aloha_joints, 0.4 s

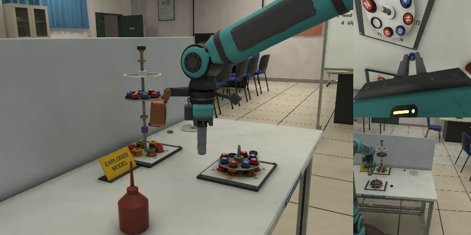R joints 3 -8 124 0 65 -35, 537 -19 81, 0 1 -100, -53 85 0, 17. Camera 152 695 358, 53 -82 -23, -84 -54 -2
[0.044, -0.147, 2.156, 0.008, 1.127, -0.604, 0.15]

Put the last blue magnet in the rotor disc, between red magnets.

[0.248, -0.180, 2.205, -0.001, 1.114, -0.804, 0.09]
